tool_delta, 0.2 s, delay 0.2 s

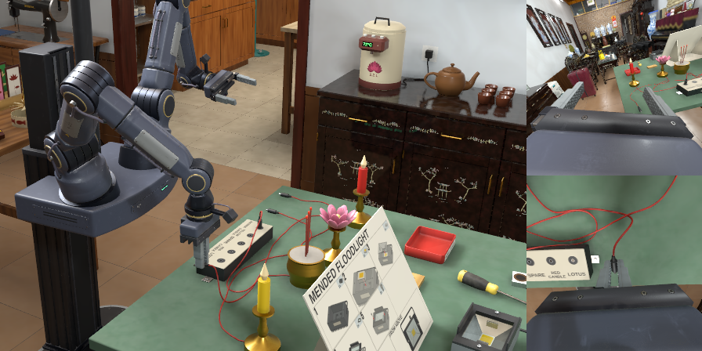R -128 852 1435, 3 100 0, -43 1 -90, 11. L -52 647 2176, 84 7 -54, -53 33 -78, 110. Base. Camera 1722, 1 40 92, 100 -2 0

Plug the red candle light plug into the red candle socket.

R538462478500534499489 L500500500 B500500500
